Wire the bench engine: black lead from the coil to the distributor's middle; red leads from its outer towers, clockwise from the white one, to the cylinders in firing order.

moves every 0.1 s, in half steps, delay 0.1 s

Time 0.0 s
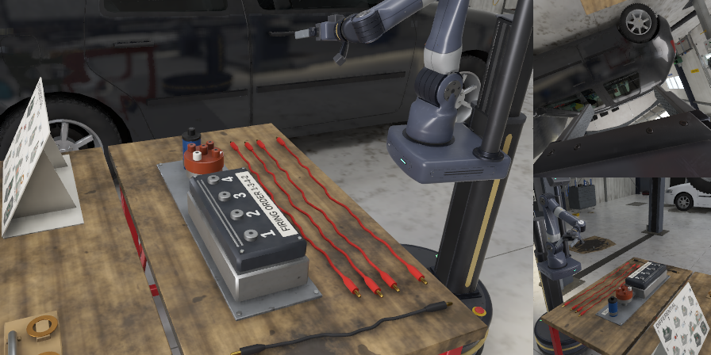C529 R539594648446531578416487447110e636535637

hold
B502503502
B508511508
B516522515
B524533522
B530542528
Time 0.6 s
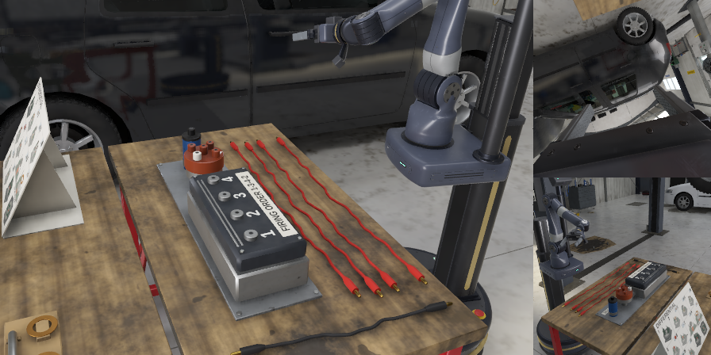C529 R535594635443531576418487444110e631535627

B533547531
B535551534
R500500500 B535551534
B534549533
B530544530
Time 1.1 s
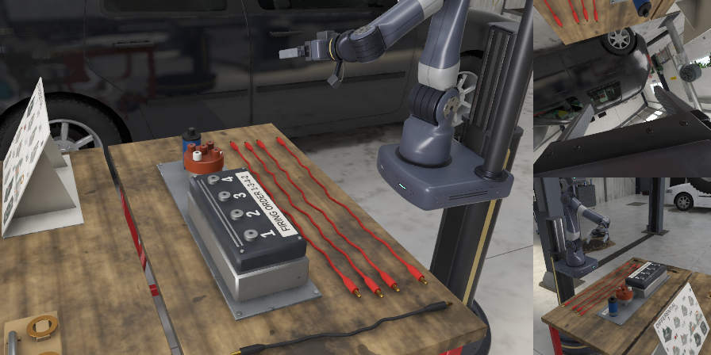C529 R523595589434531568426487434110e621535594

B525536525
B519527518
B512516511
hold
hold
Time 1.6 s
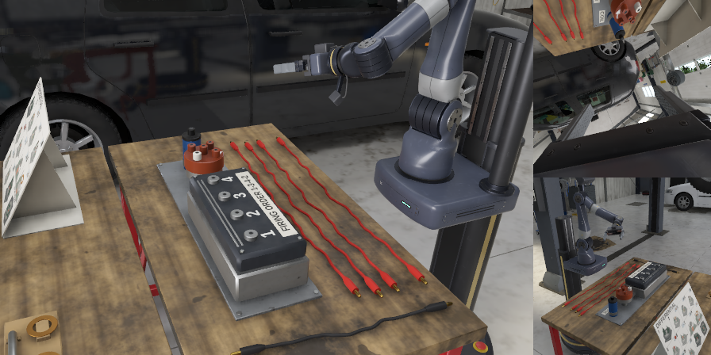C529 R520595568430531564430488430110e617535579

hold
hold
hold
hold
R504518484487508500460
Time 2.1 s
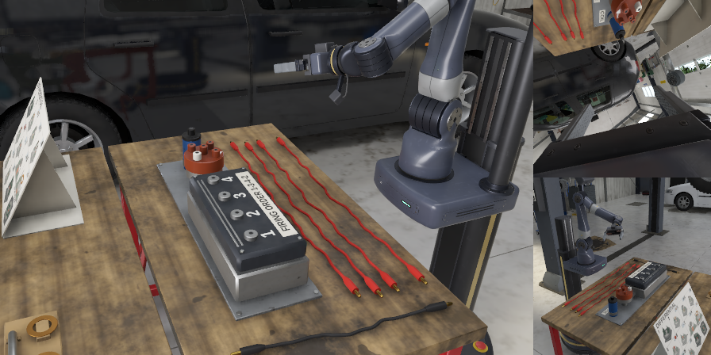C529 R521595568430531564430487430110e617535579

R508536466472516502460
R511542456468520501460
R514542455469522500460
R515544454467522499460
R516546452469524500460
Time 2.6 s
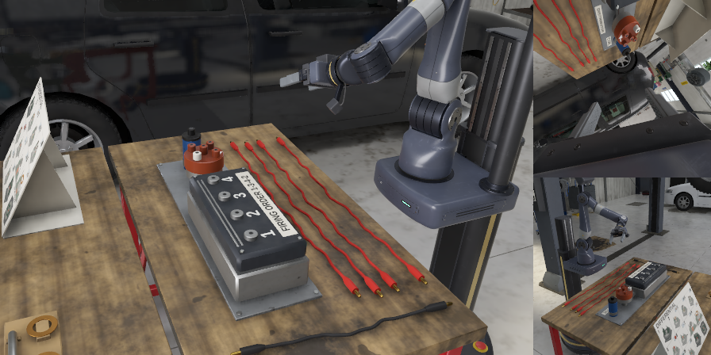C529 R524605557442549565419470449073e610536572

R519546449470526498460
R522546448471526496462
R525544447472526497500
R524544445474526498500
R527544442475528496500
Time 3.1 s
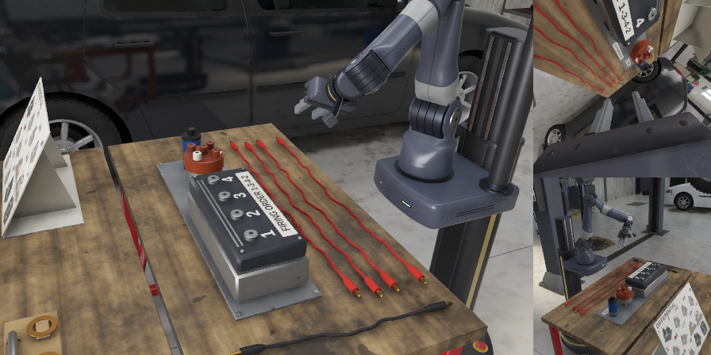C529 R530618542458567562410462480028e603539562

R529546443475530496500
R532546442476530494500
R534544439479530494500
R535544437479532494500
R537544436480532492500
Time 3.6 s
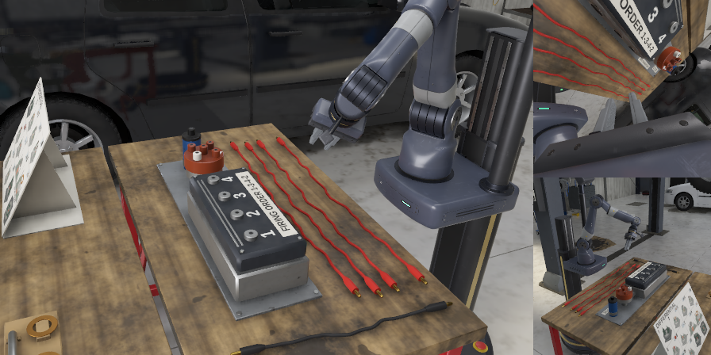C529 R539631523481582554407467518026e596543551

R539542437482532491500
R543544434484534492500
R544544432485534490500
R545542433486534488500
R548542433489536487500
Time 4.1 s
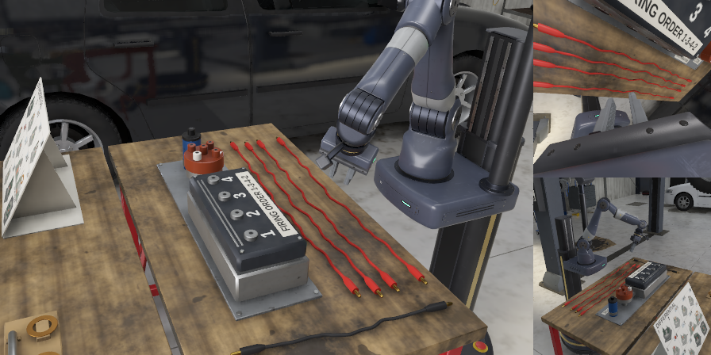C529 R551643505505589545416480550026e591549540

R550542433491534486500
R551542432492534485500
R551542432494534486500
R553544431495534484500
R555544432497534483500
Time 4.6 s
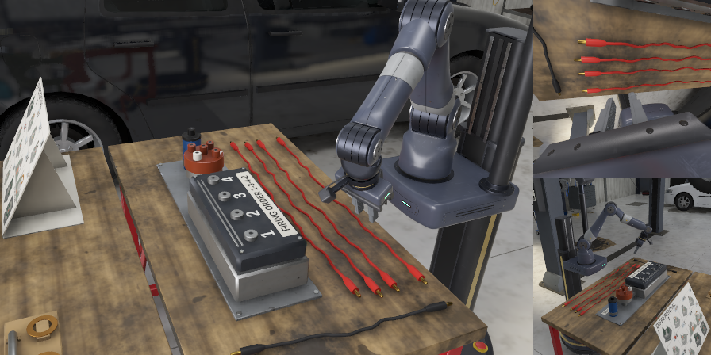C529 R564654487528589536432492573026e586559528

R554544433498534481500
R554546433501534480500
R557548433504532479500
R556548434504530479500
R551546445504528479500
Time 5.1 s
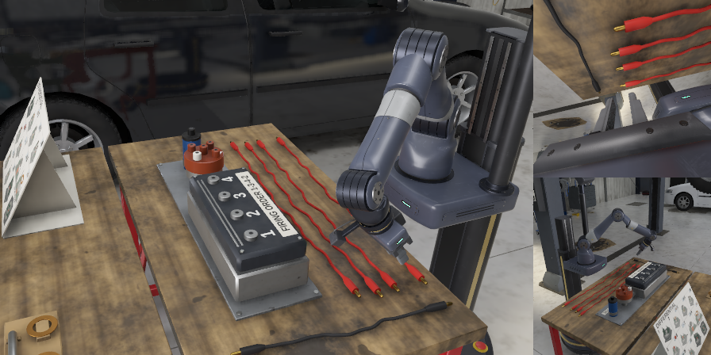C529 R580668467555580525459500591026e582574515

R544542453505524482500
R535534462505518487500
R526526471504514488500
R514514485
R505504498
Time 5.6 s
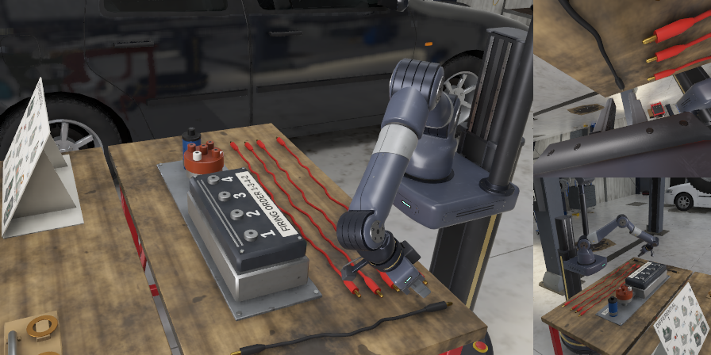C529 R587675459566572520471500596026e581585508

hold
hold
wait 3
R500496504
hold
R501498503
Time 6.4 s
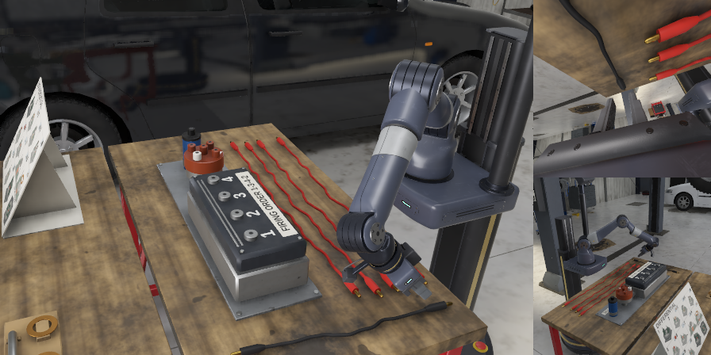C529 R587675459566573520471500596026e581584508

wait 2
R515520506501498498500
R529542508502498496500
R537548512502496496500
R536542514
R534534513
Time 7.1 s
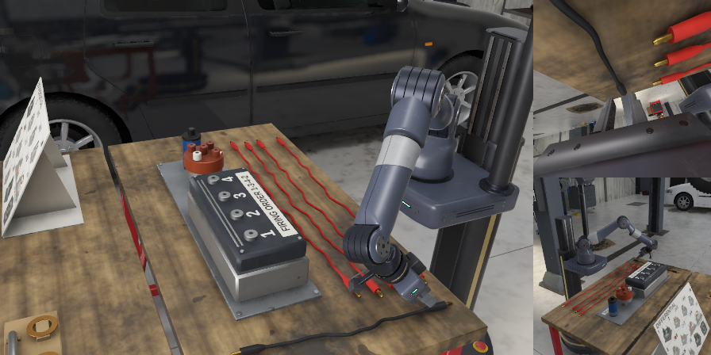C529 R593683461567571523468500595026e583588505

R529526510
R520518508
R514512507
hold
R503500504
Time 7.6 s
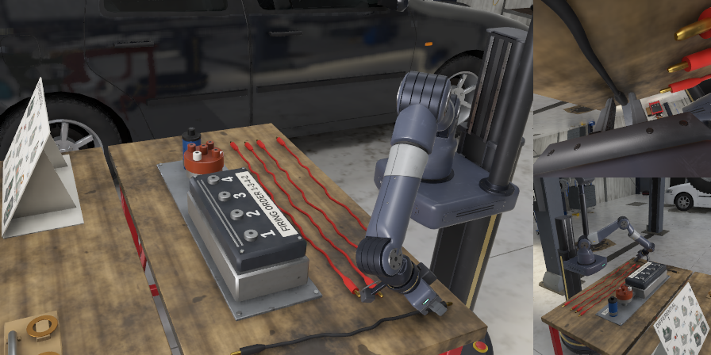C529 R599690462567571522468500595026e585589504

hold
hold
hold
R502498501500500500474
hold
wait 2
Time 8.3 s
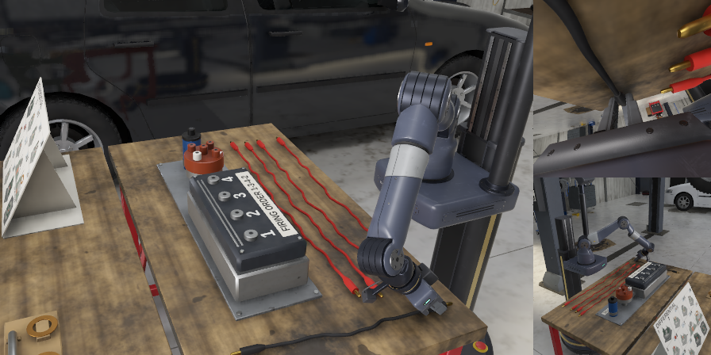C529 R599690462567571522469500595016e585589504

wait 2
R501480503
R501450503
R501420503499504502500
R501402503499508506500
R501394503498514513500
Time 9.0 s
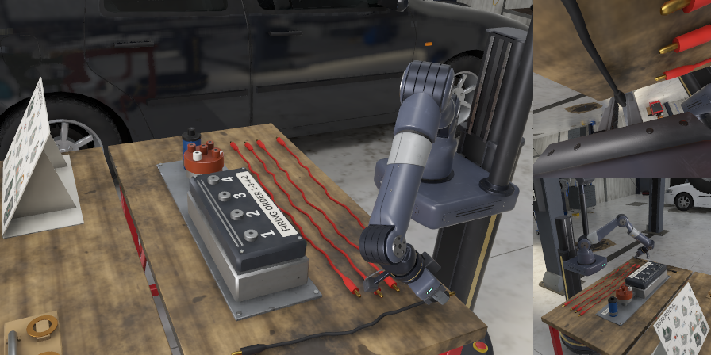C529 R599678463567572521471500596017e587578510

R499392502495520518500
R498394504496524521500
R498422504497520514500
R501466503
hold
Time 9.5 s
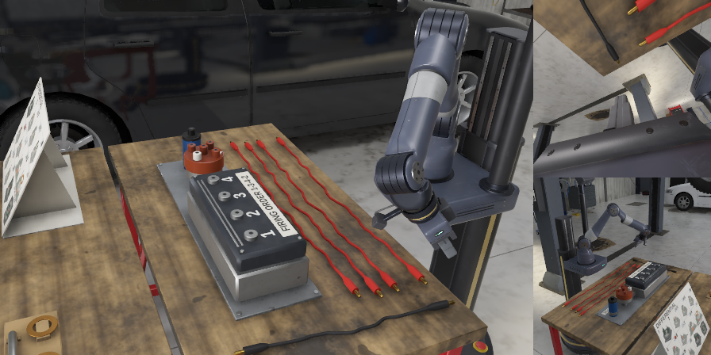C529 R599653463558581508487500599000e593560523

hold
R491520500500494496526
R481544497500490491500
R476560494503486486500
R478560495503484486500
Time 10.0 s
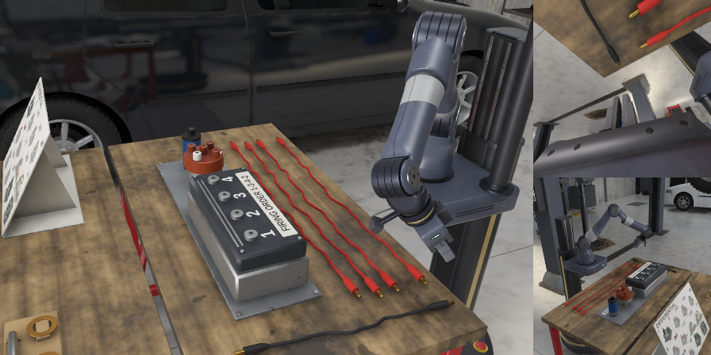C529 R596661462562577513481499598019e589568517

R479556496502484487500
R482548495502486487500
R484540496503490490500
R487530498501492494500
R493516501
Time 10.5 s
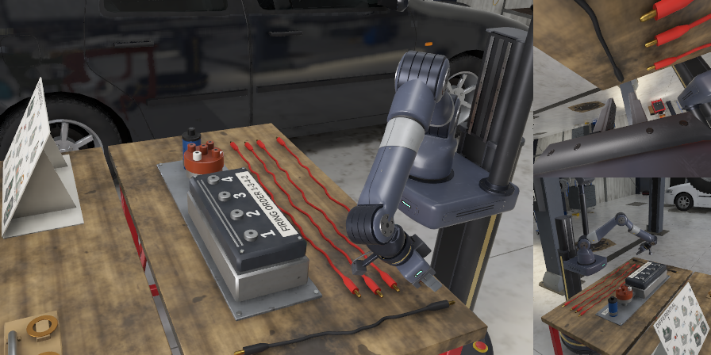C529 R591673460568571521470499595026e582583508

hold
hold
hold
R502498501
hold
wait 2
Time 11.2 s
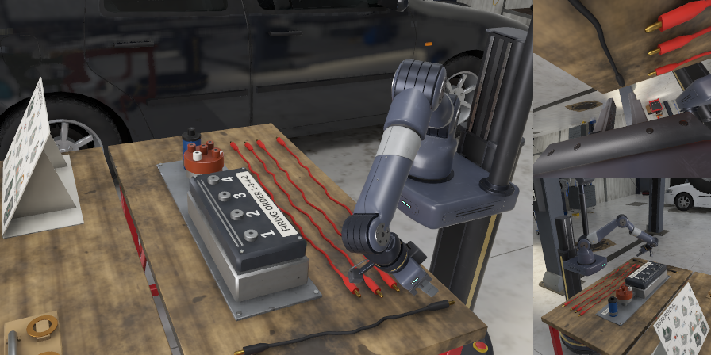C529 R591675460568570522469500595026e582584508

R511522505
R520546510
R528552512
R529544513
R530534511
R528526512499502502500
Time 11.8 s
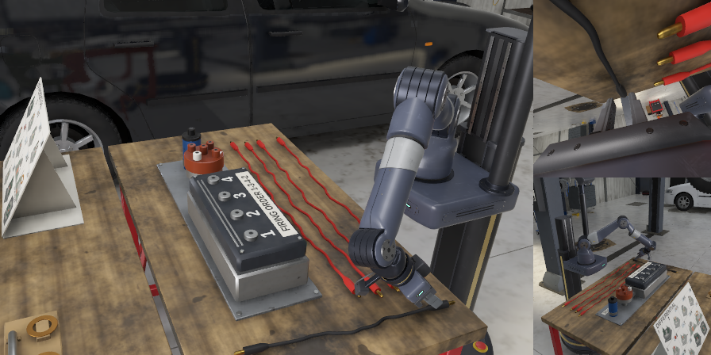C529 R597686462568570522469500595026e584588505

R520518508
R514510507
R509506505
hold
hold
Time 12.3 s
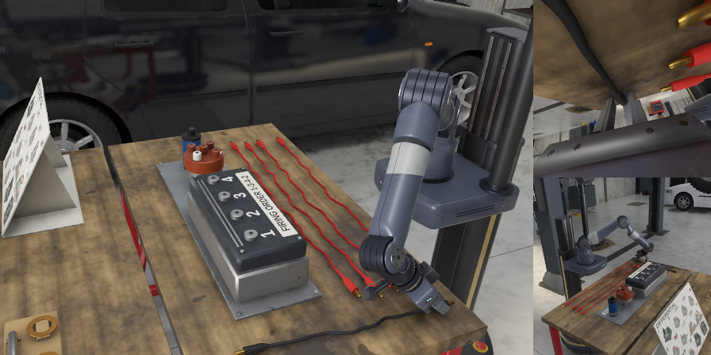C529 R601690463568571521470500595026e585588505

hold
hold
R499498502500500500474
hold
hold
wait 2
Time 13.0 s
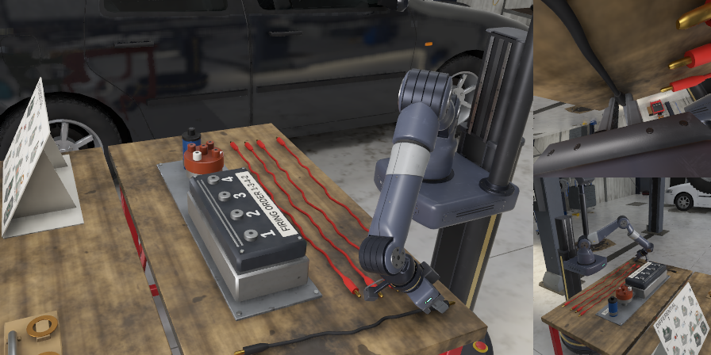C529 R601690463568571521470500595015e585588505

hold
R501482503
R501450503
R502420501498502504500
R502402501498508508500
R501394503498514513500
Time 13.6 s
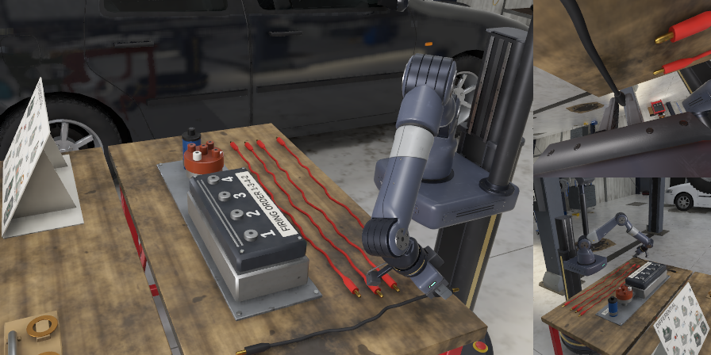C529 R601675463566573519473500596015e588576510

R496392503496520516500
R496392503497524519500
R495394504498526521500
R495394506497526523500
R493392510495526522500
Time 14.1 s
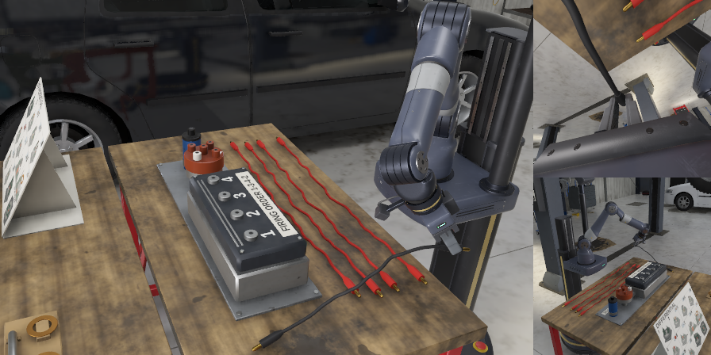C529 R599643464552585502497500600015e597554529

R491394513496526521500
R489396517496526521500
R485396520495526522500
R484396528497526523500
R482400536498526521500
